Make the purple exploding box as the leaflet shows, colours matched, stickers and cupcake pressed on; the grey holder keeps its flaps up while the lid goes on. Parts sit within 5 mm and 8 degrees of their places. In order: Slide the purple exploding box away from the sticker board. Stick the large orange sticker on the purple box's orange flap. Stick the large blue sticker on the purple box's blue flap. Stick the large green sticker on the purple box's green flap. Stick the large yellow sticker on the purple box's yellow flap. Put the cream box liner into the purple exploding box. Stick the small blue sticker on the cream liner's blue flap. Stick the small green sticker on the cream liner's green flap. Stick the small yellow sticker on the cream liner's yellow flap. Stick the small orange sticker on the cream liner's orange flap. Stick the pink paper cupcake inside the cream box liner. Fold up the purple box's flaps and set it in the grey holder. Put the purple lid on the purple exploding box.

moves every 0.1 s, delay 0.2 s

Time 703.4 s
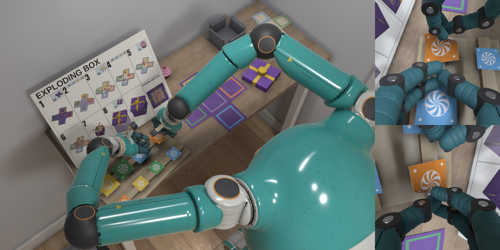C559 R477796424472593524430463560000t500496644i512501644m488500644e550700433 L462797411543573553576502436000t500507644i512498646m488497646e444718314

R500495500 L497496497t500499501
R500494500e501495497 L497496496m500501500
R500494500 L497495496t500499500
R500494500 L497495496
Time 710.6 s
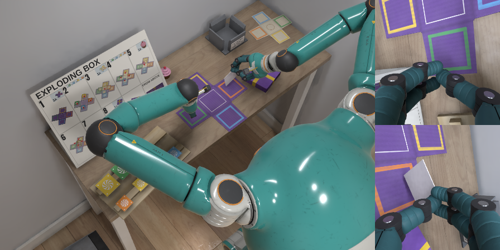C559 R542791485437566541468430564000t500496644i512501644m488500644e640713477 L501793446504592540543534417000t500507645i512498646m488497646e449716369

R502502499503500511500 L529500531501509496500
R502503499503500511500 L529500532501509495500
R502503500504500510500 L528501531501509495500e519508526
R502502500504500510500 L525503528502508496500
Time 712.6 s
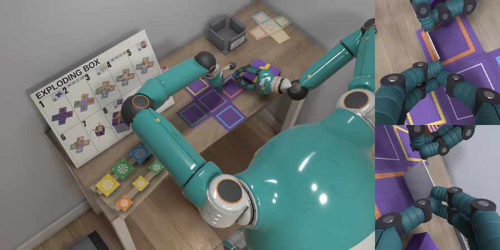C559 R544798483417527549501414551000t500496644i512501644m488500644e648737478 L527797475527588538522533408000t500507645i512498646m488497646e466727396

R503504496493500495500
R503503497492500494500
R503503497491500493500
R502504497491499492500
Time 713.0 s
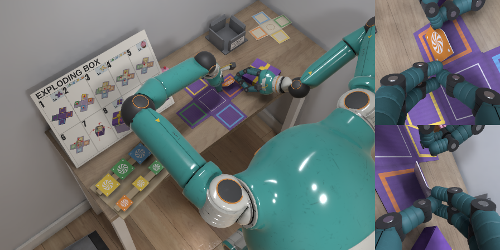C559 R546800482420538546495419559000t500496644i512501644m488500644e649734477 L527797475527588538522533408000t500507645i512498646m488497646e466727396

R501505498491499492500e496485500
R501505500491500493500
R500504500492500493500
R500505500492500493500
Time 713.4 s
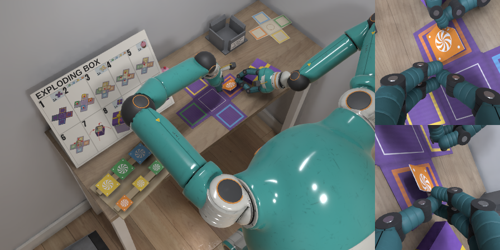C559 R547802481424553539486429569000t500496644i512501644m488500644e649728477 L527797475527588539522533408000t500507645i512498646m488497646e466727396

R500504500493500494500
R500503500496500496500
hold
R500500500
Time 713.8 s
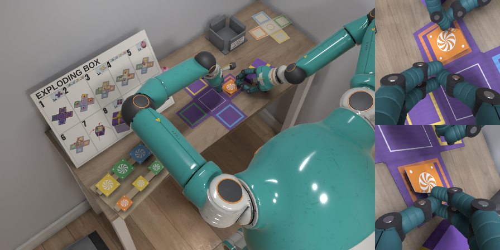C559 R547804480430563533480438576000t500496644i512501644m488500644e647724477 L527797475527588538522533408000t500507645i512498646m488497646e466727396

hold
hold
R499500501
R499499502
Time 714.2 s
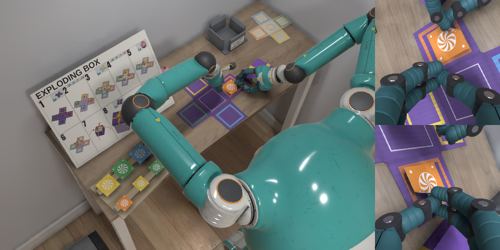C559 R547804480430564532479439576000t500496644i512501644m488500644e646723477 L527797475527588538522533408000t500507645i512498646m488497646e466727395

R499499503
R499500503
R499500503
R499501502
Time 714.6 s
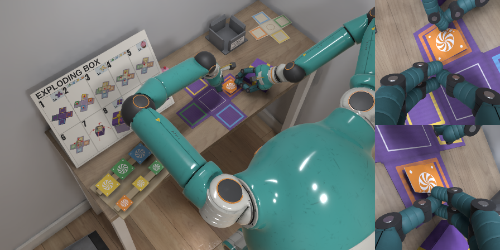C559 R546804481430564532479439576000t500496644i512501644m488500644e646723477 L527797475527588538522533408000t500507645i512498646m488497646e466727395

R499501501
R499501500
hold
hold
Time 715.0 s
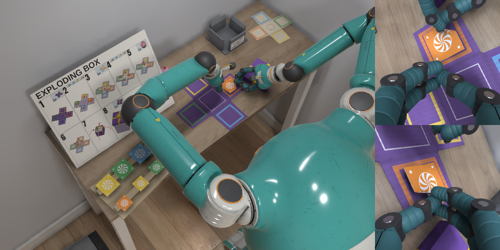C559 R546804482430564532479439576000t500496644i512501644m488500644e646723477 L527797475527588538522533408000t500507645i512498646m488497646e466727395

R500501500 L503504505
L506507509
L507508509
R500501500 L507508509
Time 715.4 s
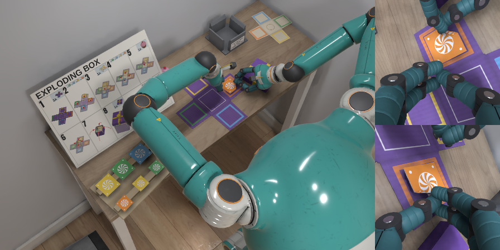C559 R546804482430564532479439576000t500496644i512501644m488500644e646723477 L528798476527588538523533408000t500507645i512498646m488497646e467727396

R500501500 L507508509
L507508509
L507508509
L506508508
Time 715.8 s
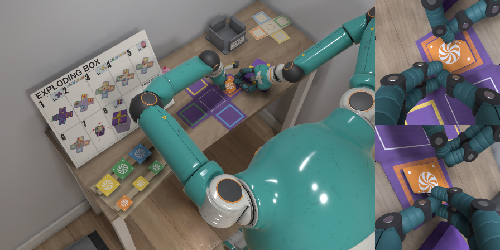C559 R546805482430564532479439576000t500496644i512501644m488500644e646724477 L531802480527588538522533408000t500507645i512498646m488497646e471730400

L505508506
L504507504
L503507503
L502506502
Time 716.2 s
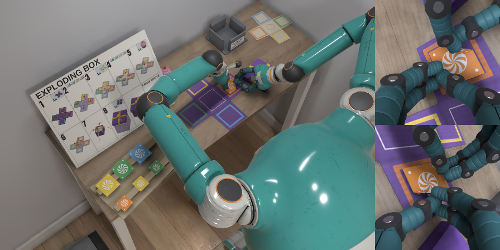C559 R546805482430564532479439576000t500496644i512501644m488500644e646724477 L533805483527588538522533408000t500507645i512498646m488497646e475733403

L502505501
L501504500
L500504500
L500504500t500496498i500503498m500504498
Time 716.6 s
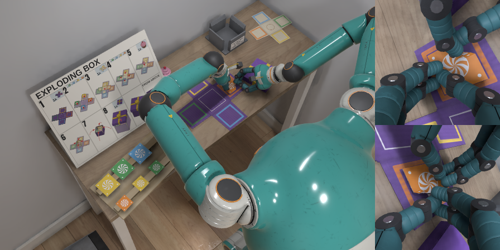C559 R546805482430564532479439576000t500496644i512501644m488500644e646724477 L534808484527588538522533408000t500507645i512498646m488497646e476735404

Lt500489494i500509495m500510495
Lt500482490i500514492m500515492
R500500500 Lt500489494i500509495m500510495
Lt500497498i500503498m500505498
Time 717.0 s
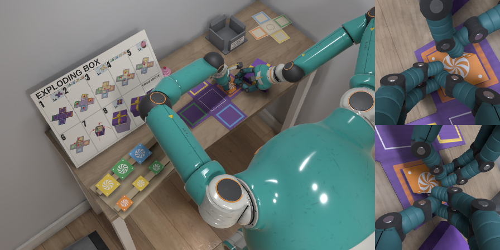C559 R546805482430564532479439576000t500496644i512501644m488500644e646724477 L534808484527588539522533408000t500505643i512499645m488498645e477735404

Lt500503501i500499500m500500501
Lt500503501i500499500
Ri500483490m500483490
Rt500516490i500491494m500490494
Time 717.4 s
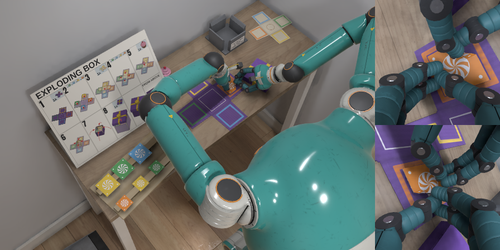C559 R546805482430564532479439576000t500496644i512501644m488500644e646724477 L535808484527588539522534408000t500506643i512498645m488498645e477735404

Rt500500498i500504500m500504500
Rt500488501i500514502m500514502
Rt500487502i500515503m500515503
Rt500488502m500512502 Lm500501500
Rt500490503
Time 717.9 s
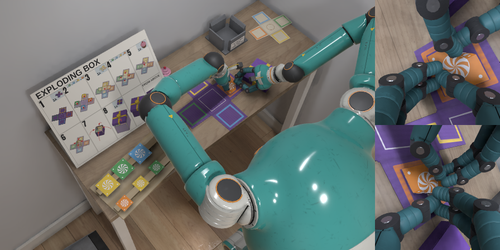C559 R546805482430564533480439576000t500494643i512504644m488504644e646724477 L534808484527588539522534408000t500506644i512498645m488498646e477735404

Rt500490503i500502500m500502500
Rt500490503
R499501500t500490503
Rt500490503
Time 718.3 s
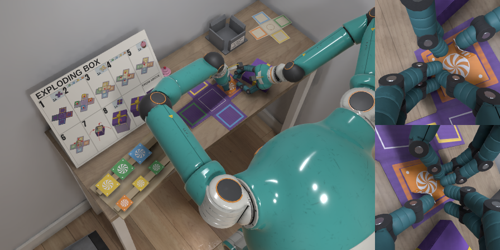C559 R546804482430564533480439576012t500487644i512516647m488515646e646723477 L534808484527588539522534408000t500506644i512498645m488498646e477735404

R499500499t500491503 Lt500500501
R499500498
R499499498t500493503
R500498497 Lt500497499i500503499m500503499
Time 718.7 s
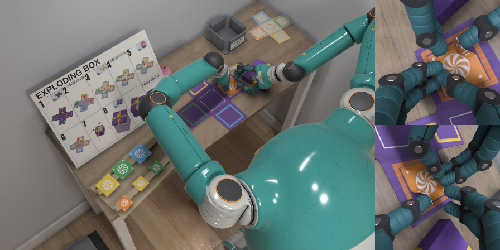C559 R547804482430564533480439576016t500482645i512516646m488515646e646723477 L534808484527588539522534409000t500506644i512498645m488498646e477735404

R502495496t500496502 L500504500t500490495i500509496m500509496
R504493495 Lt500488493i500510495m500510495
R507490495t500502499 Lt500495497i500504498m500504498
R510487494t500504498 Lt500502501i500499501m500498501
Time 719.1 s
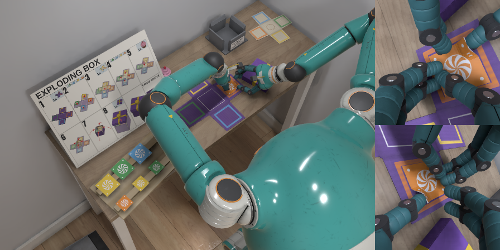C559 R547803481430564532479439576023t500476648i512516646m488516646e647722477 L534808484527588539522533408000t500505644i512499645m488499645e477735404

R512485495t500506498 Lt500503501i500498501
R510486495t500505498
R505492497t500504499 Lm500498501
hold
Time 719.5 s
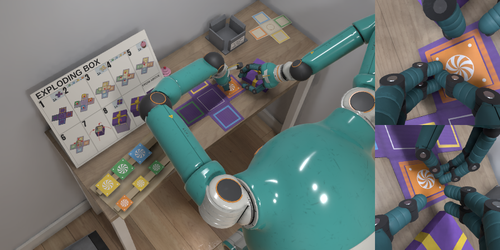C559 R551797479430564533480439576020t500479647i512516646m488516646e653719473 L535808484527588539522533408000t500506644i512498646m488499644e477735404

hold
hold
R500500500
R505494505 L499502500t500504501i500498500m500496502
R514484513 L499498500t500513502i500489501m500487502
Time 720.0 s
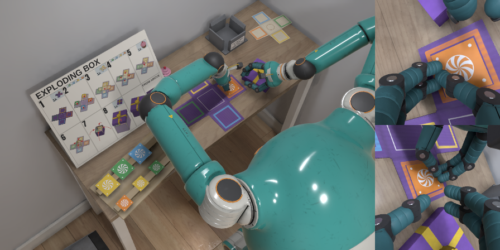C559 R553795478430564533479439576016t500483645i512516646m488516646e655718472 L535808484527588539522533408000t500506643i512498646m488499644e477735404

R519480516500498498500 L500496499t500523502i500482501m500477502
R518483515500495495500 L501495499498499501500t500523502i500478501m500477501
R515486515501492493500 L502495498496497501500t500518501
R512490514501489491500 L503497497494495501500t500512501
